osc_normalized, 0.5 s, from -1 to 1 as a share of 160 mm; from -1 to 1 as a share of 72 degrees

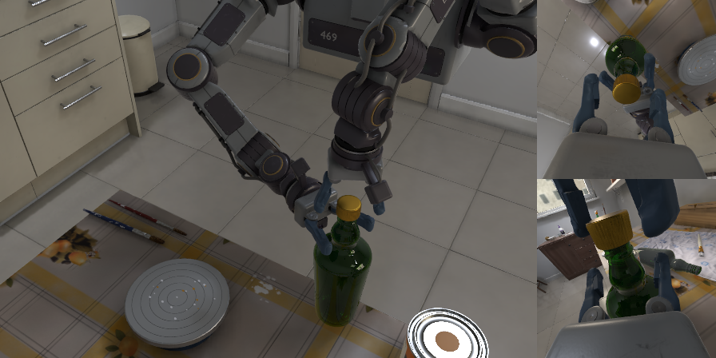R 392 113 205, 40 91 0, 91 -40 0, 72. L 392 110 266, 0 0 -100, 48 -88 0, 72. Base. Camera 931 306 793, -65 -40 -65, -53 85 -1

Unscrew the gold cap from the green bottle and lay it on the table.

[0.001, 0.002, -0.002, 0.000, 0.000, 0.000, 0.11, 0.000, 0.000, 0.000, 0.000, 0.000, 0.000, 0.11, 0.000, 0.000, 0.000]
